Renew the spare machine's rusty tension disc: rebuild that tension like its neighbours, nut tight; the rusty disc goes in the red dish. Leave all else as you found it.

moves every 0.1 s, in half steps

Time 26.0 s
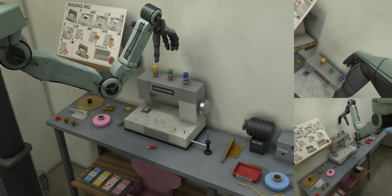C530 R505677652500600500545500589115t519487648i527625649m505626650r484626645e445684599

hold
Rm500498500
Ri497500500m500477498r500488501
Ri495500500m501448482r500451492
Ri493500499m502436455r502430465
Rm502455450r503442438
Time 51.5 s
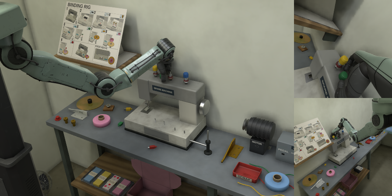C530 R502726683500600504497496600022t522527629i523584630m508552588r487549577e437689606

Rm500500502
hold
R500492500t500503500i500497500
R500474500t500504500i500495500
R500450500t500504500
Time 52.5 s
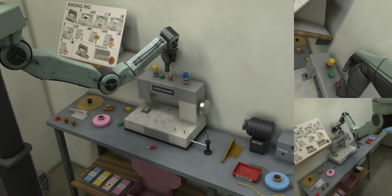C530 R510711677500600505502495600014t522532628i523578630m508552589r487548579e443683606

R530544481500508500500t500502500i500501500
R511546492i500501500m500500501
R500536500i500501500
R498520501
R500510500
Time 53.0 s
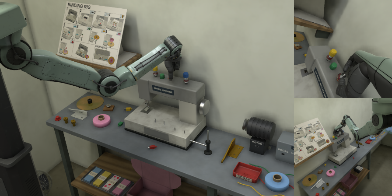C530 R513720676500600505505495600013t522534629i523579630m508552590r487548579e443684603

hold
hold
Rt500501500i500499500
Rt500505500i500495500
hold
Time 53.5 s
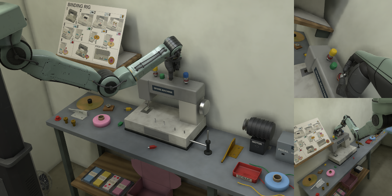C530 R513720676500600505505495600009t522536629i523576630m508552590r487548579e442685603

Ri501495500
Rt500497500i501495500
Ri501495500
Ri500495500
Ri500495500
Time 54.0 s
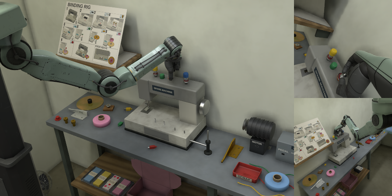C530 R513720676500600505505495600007t522534629i524569631m508552590r487548579e442685603

Ri500495500
R499500498t500501499i500499499m500500499
Rt500504499i500498498m500500497r500500498
Rt501506498i501496497m500499496r500500496
Rm500500496
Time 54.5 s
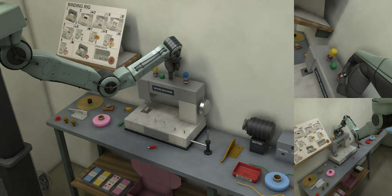C530 R513720676500600505505495600003t523537628i525568630m508552587r487548576e442685603

Rt500505498i501494497m500500496r500500496
Rt500503499i501495498m500500496r500500497
Rt499501500i500496499m500500496r500500497
Rm500500496r500501497
R500498500i501496498m500501498
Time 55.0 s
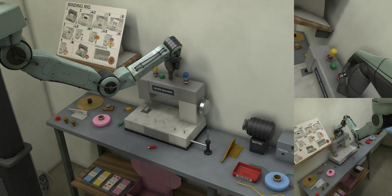C530 R513720676500600505505495600004t522538629i524568631m508552580r487549571e442685603

R500490500r500501499
R500480500
R500464500
R500454500
R497458502
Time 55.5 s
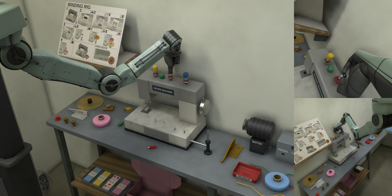C530 R513712676501600505505495600004t522537629i525568631m508553580r487550571e443683604

R490468507
R471482521498494501500
R452498532498488501500
R453528531500488500500
R467554523500492500500
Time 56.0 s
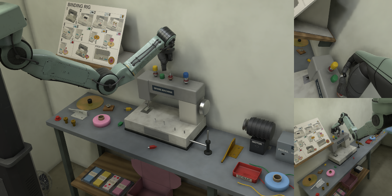C530 R503713682500600505498495600004t522537629i525568631m508553580r487550571e440684607

R484556512t500501499r500500501
R497542502500498500500i500497499
R500522497t500501500i500499500r500501500
R499506498t500499500i500501500r500500499
hold
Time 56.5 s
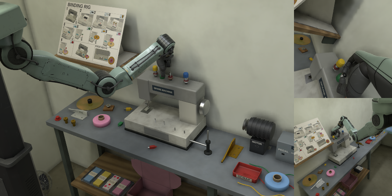C530 R502720683500600504496496600005t522537629i524569631m508553580r487550571e438687607

Rt500499500i500501500
Rt500499500i500501500
Rt500496500i500503500
Rt500493500i499509499m500500503r500499503
Rt500496500m500499506r500499506
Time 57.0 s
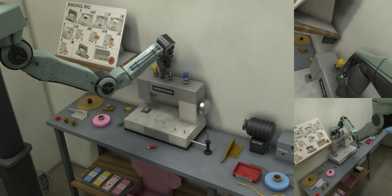C530 R502721683500600504496496600014t522531629i524576631m508553582r487549572e438687607

Rt500499500m500500507r500499507
Rt500502500m500500505
Rt500503500m500500503r500500503
Rm500500502
hold
hold
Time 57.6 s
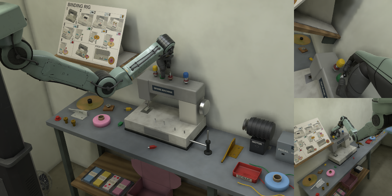C530 R502720683500600504496496600013t522533629i523579630m508553589r487549579e438687607

R500490500
R500478500
R500458500
R503446498
R526456484500506500500
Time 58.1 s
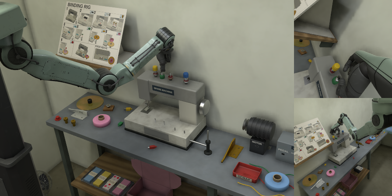C530 R503711682500600504497496600013t522533629i523579630m508553589r487549579e440685608

R548478468500512500500
R550512467501512502500
R540540474501508502500
R522552486500506500500
R505548497499502498500
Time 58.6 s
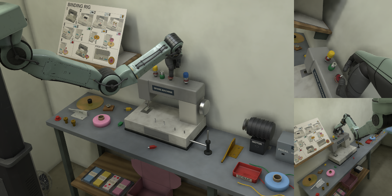C530 R513718676499600505505495600013t522533629i523579630m508553589r487549579e443683604

R497534500
R498516501
R500506500
hold
hold
Rt500503500i500497500
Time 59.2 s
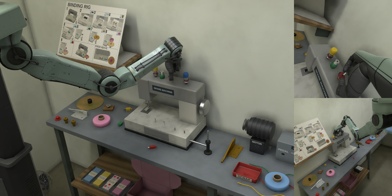C530 R513722676500600504505496600013t522533629i523579630m508553589r487549579e442684603

Rt500504500i500495500
Rt500504500
Rt500503500i500495500
Rt500498500i500495500
Rt500497500i500495500
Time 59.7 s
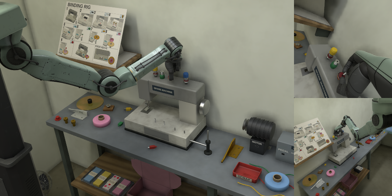C530 R513721676500600504505496600006t522537629i524572631m508553589r487549579e442684603

Ri500495500
Ri500498500
Rt501504499i501498499m500500499
Rt501507498i501495497m500500496r500500497
Rt501510496i502492495
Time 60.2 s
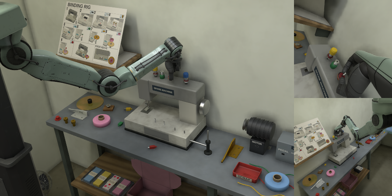C530 R513721676500600504505496600006t522536629i524570631m508553587r487549578e443684603

Rm500500496r500500496
Rt501510496i502490495m500500496r500500497
Rm500500496r500500497
Rm500500496r500500497
Rm500500496r500501497
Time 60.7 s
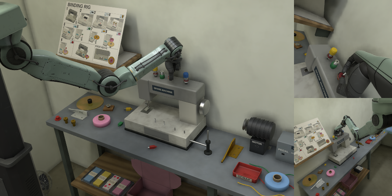C530 R513721676500600504505496600006t523536629i525570631m508553580r487549572e443684603

hold
R500496500m500500497r500501497
R500484500
R500466500m500501498r500501497
R499450498
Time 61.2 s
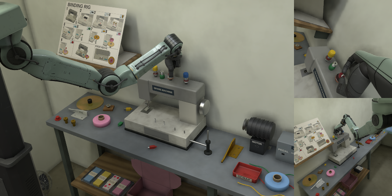C530 R513716676500600504505496600006t523536629i525570631m508553576r487550568e443683604

R500450497
R503460498
R517470490
R539478475
R558484464
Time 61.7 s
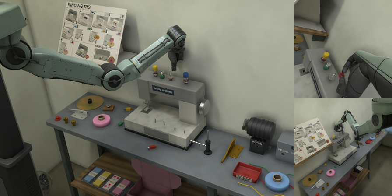C530 R519707672500600504505496600007t523536630i525570631m508554576r487551568e448678603

R569494458
R564506459
R548514468
R527516483
R510514493
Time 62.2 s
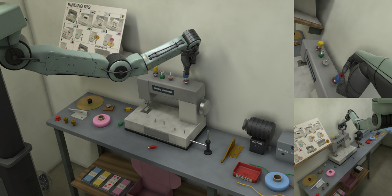C530 R532710663500600504505496600007t523536630i525570631m508554576r487551568e457665599

R500510500t500505498i500495498
Rt499500500i500499500
Rt500499500i500501500
R501502502
Rt500498500i500502500
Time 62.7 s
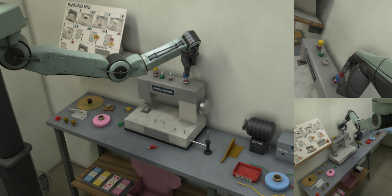C530 R532711664500600504505496600008t522535629i525571631m508554576r487551568e456665599

Rt500498500i500502500
Rt500495500i499506500m500499503r500499502
Ri499508499m500499507r500499506
Rt500499499i499506499m500498509r500497508
Rt500502499m500500507r500499507
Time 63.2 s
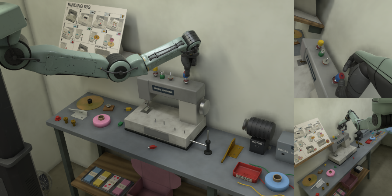C530 R532711664500600504505496600015t522531629i524579631m508552584r487548575e457665599

Rt500503500i499500500m500500506r500500506
Rt500502500
Rm500500503
Rr500500501
hold
R500496500t500497500i500502500
R499492498
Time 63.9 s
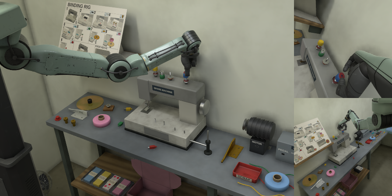C530 R532711664500600504505496600014t522533629i523579631m508552589r487549580e457665599

R487486507t500498500i500502500
R468480520
R446484534
R431498542
R430520543
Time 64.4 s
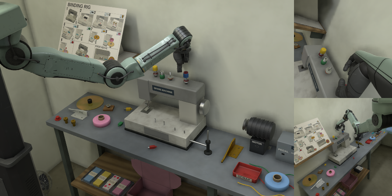C530 R522707670501600504505495600016t522531629i523581631m508552589r487549580e450675602

R441544535
R464558521
R487562509
R498550501
R500528500
